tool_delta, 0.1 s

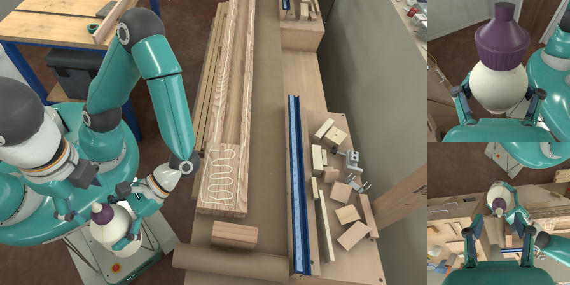R -216 443 184, 0 100 0, 19 0 98, 62. L -222 603 178, -74 42 -53, -58 0 81, 84. Camera 724, 3 82 58, 100 -3 0

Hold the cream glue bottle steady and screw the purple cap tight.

R499501524500500500500 L501500499500500500488
